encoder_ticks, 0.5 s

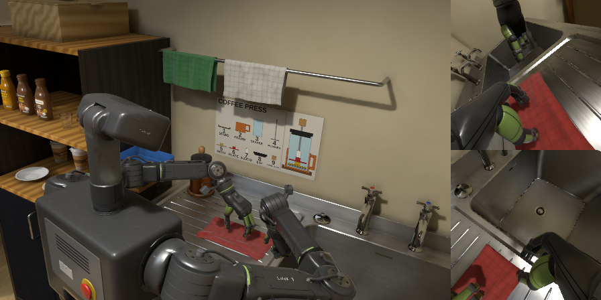R joints 68 35 -71 101 -124 88 -39, 537 -100 67, 18 61 -77, 33 -77 -54, 25, tips 15 27 124, 23 66 125, 6 66 125, -10 40 66, -21 39 59. L joints 73 26 -78 67 101 -62 -48, 565 62 35, 0 0 -100, -16 99 0, 56, tips 15 -11 125, 24 -82 125, 6 -82 125, -10 -40 66, -21 -39 59. Torso joints 461. Base. Camera -359 -605 832, 72 57 -40, 64 -77 4
2819,2447,1246,3196,638,3049,1604,25,15,27,124,23,66,125,6,66,125,-10,40,66,-21,39,59,2883,2343,1165,2814,3195,1345,1504,56,15,-11,125,24,-82,125,6,-82,125,-10,-40,66,-21,-39,59,461,0,0,2048

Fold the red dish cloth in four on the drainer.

2819,2447,1246,3196,637,3049,1604,25,15,27,124,24,67,126,6,66,125,-10,40,66,-21,39,59,2870,2334,1146,2788,3206,1369,1477,56,15,-11,125,24,-82,125,6,-82,125,-10,-40,66,-21,-39,59,461,0,0,2048
